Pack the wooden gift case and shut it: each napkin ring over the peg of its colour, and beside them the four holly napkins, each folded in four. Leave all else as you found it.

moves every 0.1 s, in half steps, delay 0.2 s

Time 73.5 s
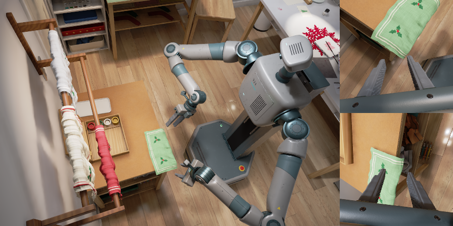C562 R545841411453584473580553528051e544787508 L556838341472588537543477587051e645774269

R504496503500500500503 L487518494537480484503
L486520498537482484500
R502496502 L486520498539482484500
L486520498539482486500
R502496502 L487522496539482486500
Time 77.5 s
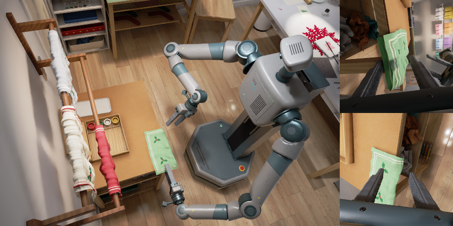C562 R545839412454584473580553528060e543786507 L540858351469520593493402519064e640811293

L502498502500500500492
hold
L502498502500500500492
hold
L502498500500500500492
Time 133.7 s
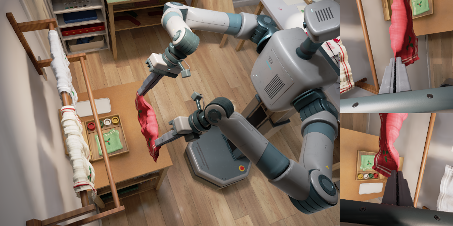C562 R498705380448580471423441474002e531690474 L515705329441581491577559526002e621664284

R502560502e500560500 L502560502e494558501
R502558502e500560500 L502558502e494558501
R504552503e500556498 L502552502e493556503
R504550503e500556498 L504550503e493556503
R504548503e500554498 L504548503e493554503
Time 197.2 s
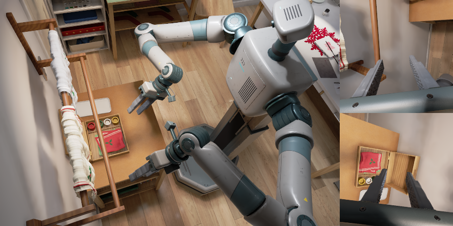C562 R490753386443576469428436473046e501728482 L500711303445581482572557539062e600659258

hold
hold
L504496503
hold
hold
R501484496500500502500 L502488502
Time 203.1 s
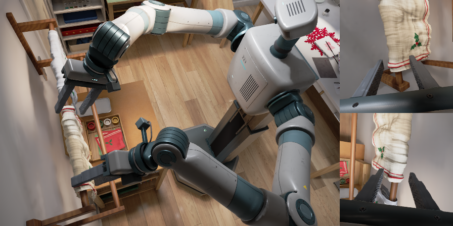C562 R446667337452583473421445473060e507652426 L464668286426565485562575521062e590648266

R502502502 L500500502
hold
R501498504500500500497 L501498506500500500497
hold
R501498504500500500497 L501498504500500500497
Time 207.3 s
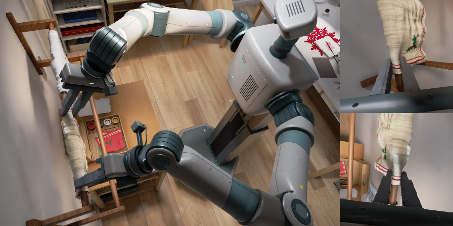C562 R445669337452583473421445473020e507653426 L463669286426566486562575522020e590649266

R511484508 L513486508
R509486508 L511488508498500502497
R505490505500500500497 L507492505498500500497
R503496505500500500497 L503498505500500500497
R504496503500500500497e505492495 L503496505500500500497
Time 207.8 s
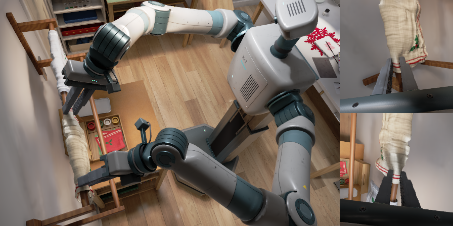C562 R447666337451583473421445473015e507651426 L465667287425565485562576521016e591648266

R505494505 L505494505500500500497
R507490505500500500497 L509492506500500500497
R509490508 L509490506500500500497
R507492507500500500497 L509492506
L505494505500500500497
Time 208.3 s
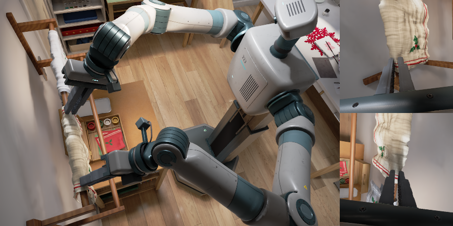C562 R448665337451583473421445473008e507650426 L466666287426565486562575521007e592647266

hold
hold
hold
hold
hold
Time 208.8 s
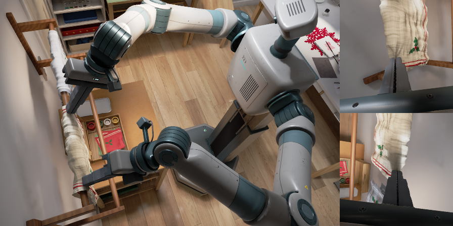C562 R448665337451583473421445473001e507649426 L466666287426565486562575521002e592647266

hold
hold
hold
hold
hold
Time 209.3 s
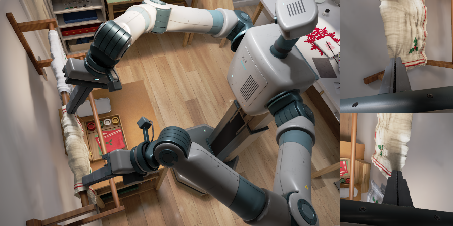C562 R448665337451583473421445473001e507649426 L466666287426565486562575521002e592647266

hold
hold
hold
hold
hold
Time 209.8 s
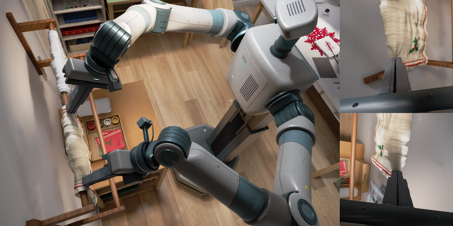C562 R448665337451583473421445473001e507649426 L466666287426565486562575521002e592647266

hold
hold
hold
R503498505500500500540
R503498505500500500540
R503498505500500500540
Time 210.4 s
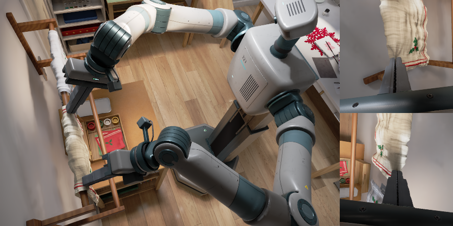C562 R448665337451583473421445473008e507649426 L466666287426565486562575521002e592647266

R503498505500500500517
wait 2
R501500504
R499502504
R496508501
R492514501
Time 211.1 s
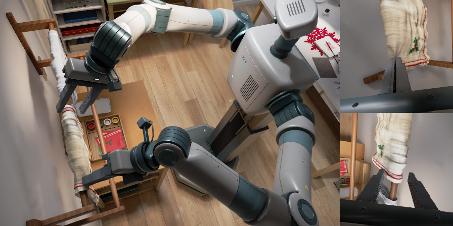C562 R448665337452583473421445472056e507649426 L466666287426565486562575521002e592647266

R490520498498500500500
R488522498
R490522500
R491516503
R495510503
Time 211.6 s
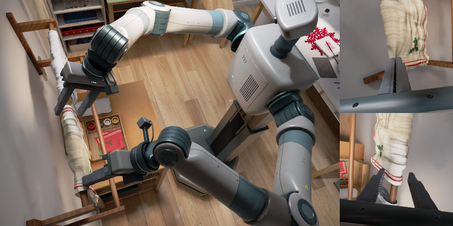C562 R445669336452583473421445473056e507652426 L466666287426565486562575521002e592647266

hold
hold
R504498503500500500497
hold
R503498505500500500497
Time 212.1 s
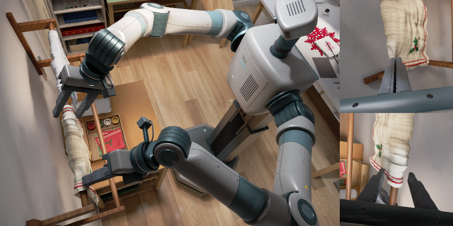C562 R444671336452583473421445473056e506653426 L466666287426565486562575521002e592647266

hold
R503498505498500500497
hold
R501498504500500500497
hold
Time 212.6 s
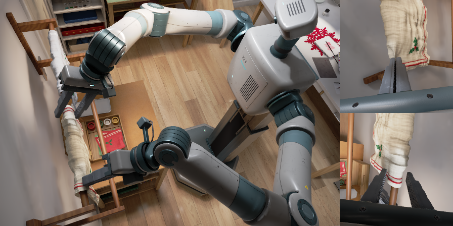C562 R444671336452583473421445473047e506653426 L466666287426565486562575521002e592647266

R503498505500500500497
hold
R503498505500500500497
hold
R501498504500500500497
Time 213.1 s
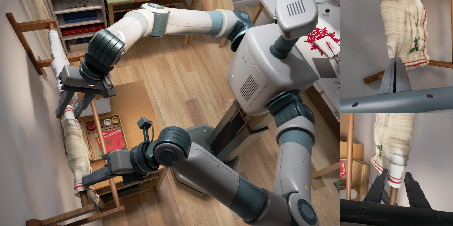C562 R444671336452583473421445473038e506653426 L466666287426565486562575521002e592647266

hold
R503498505500500500497
hold
R503498505500500500497
hold
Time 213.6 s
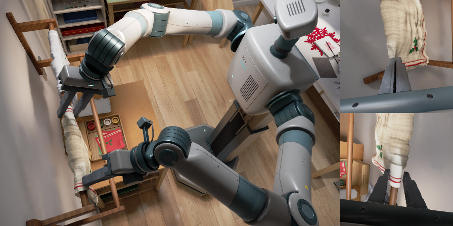C562 R444671336452583473421445473032e507653425 L466666287426565486562575521002e592647266

R503498505498500500497
hold
R503498505500500500497
hold
R501498504500500500497
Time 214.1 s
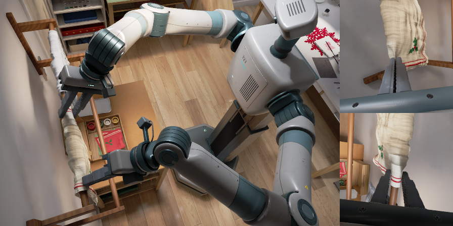C562 R444671336452583472421445473023e506653426 L466666287426565486562575521002e592647266

hold
R501498504500500500497
hold
hold
hold
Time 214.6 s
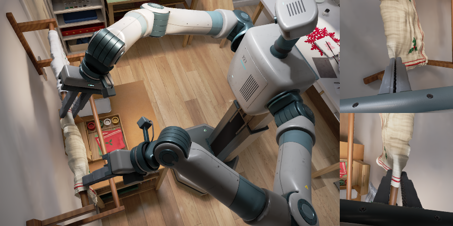C562 R444671336452584473421446473020e507653425 L466666287426565486562575521002e592647266

hold
R503498505
R503496505
R503494505498500500497
R505492505
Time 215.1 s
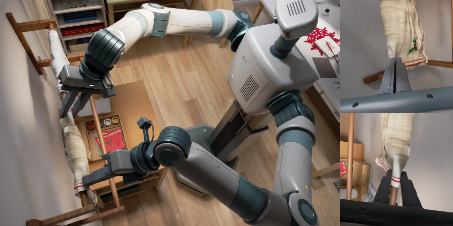C562 R444671336452584473421446473020e507653425 L466666287426565486562575521002e592647266

R507490505
R507488505
R509488508500500502500
R509486508
R509486508
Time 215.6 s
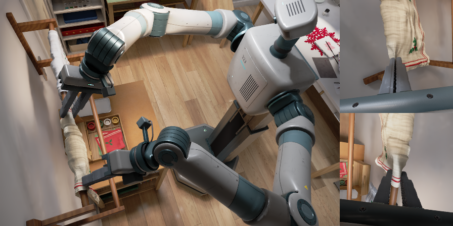C562 R445670336453584472420446473020e507653425 L466666287426565486562575521002e592647266

R509488508
R509488508
R509488506
R509488506
R509488506
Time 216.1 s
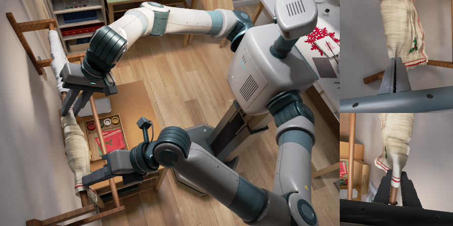C562 R446669337452583473421445473020e507652426 L466666287426565486562575521002e592647266

R507490505500500500497
R505494505500500500497
R505494505
R505492507500500500497
R507490507
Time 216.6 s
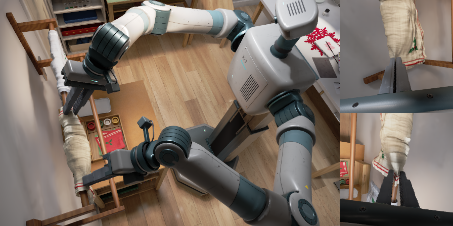C562 R447667337452583473421445473015e507651426 L466666287426565486562575521002e592647266

R507490507500500500497
R507492505
R507492505500500500497
hold
R505494505
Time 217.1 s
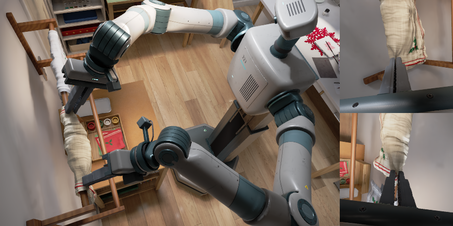C562 R448665337452583473421445473002e507650426 L466666287426565486562575521002e592647266

hold
hold
hold
hold
hold
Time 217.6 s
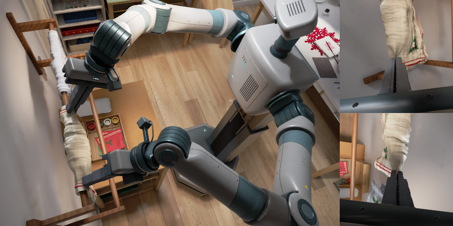C562 R448665337452583473421445473002e508650426 L466666287426565486562575521002e592647266

hold
hold
hold
R503494505500500500497 L503494505500500500497
R503490505498500502500 L503488505
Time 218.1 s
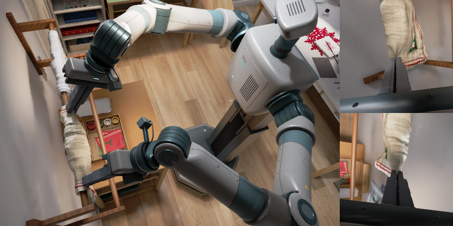C562 R448665337452583473421445473002e508649426 L466666287426565486562575521002e592647266

R505480505497500504500 L503478505500500498500
R505470507497500506500 L503468505501500496500
R507460507497500508500 L505458507501500494500
R507454507496500510500 L505450507501500492500
R507450507496500512500 L505448507503500492500
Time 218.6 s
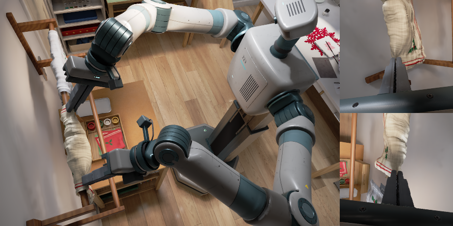C562 R448662337450582472422444473002e508648427 L466663287427566486563574522002e591645267

R507450507496500512500 L505446505503500492500
R507450505496500510500 L505446505501500492500
R507450505496500510500 L505446505501500492500
R509448506496500510500 L507446507501500492500
R511448508496500510500e512474502 L511444508
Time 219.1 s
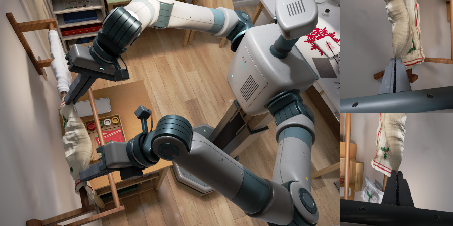C562 R449652338445578470426437475002e509643428 L467652287431571487567570523002e588639273

R516444511496500510500 L514440511
R522440512497500508500 L520438511
R528438513497500506500 L528434513
R534436516 L534438518500500502500
R538448527500500502500 L538446525
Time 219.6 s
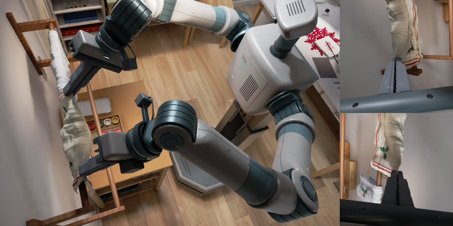C562 R453639339440573468430432476002e512637429 L470639289433573488569568524002e587632277

R542460537 L543460535500500500500
R548478551503500496500 L548478551501500496500
R550494563503500492500 L550494563501500492500
R547512571504500490500 L545512568502500490500e509486506
R537528569504500490500e474514559 L537526569504500490500
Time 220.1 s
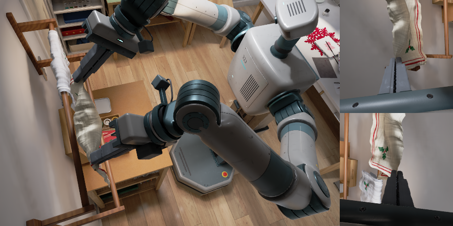C562 R460632345439573468431432476002e512633435 L478632294433573488569568524002e591628278

R521548566504500490500e472516568 L523546567504500490500
R508564564504500488500e472522570 L508564564504500490500
R496576562504500488500e467538567 L496576560504500490500
R490582559504500488500e466550561 L490580559504500490500
R489578557502500490500 L489576557504500490500
